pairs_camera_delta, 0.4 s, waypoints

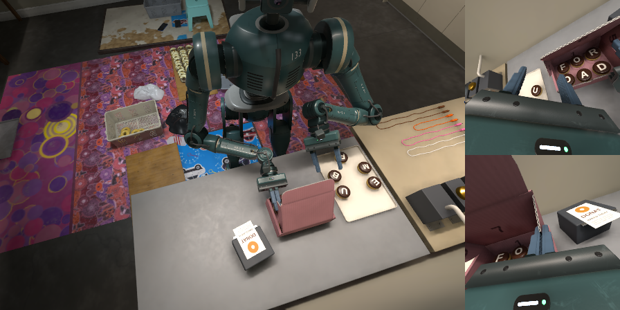R 170 196 838, 18 92 -35, -98 19 -2, 2. L 339 43 787, 30 95 12, -79 17 58, 62. Base. Camera 946, -2 -48 -88

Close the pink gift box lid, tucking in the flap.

R: position x=+0 y=+2 z=+3 rotation rx=+0.5 ry=-0.5 rz=+0.5 grip=-2 | L: position x=-58 y=+30 z=-45 rotation rx=+16.9 ry=+14.2 rz=+16.6 | base forward=+0 left=+0 turn_left=+0.0
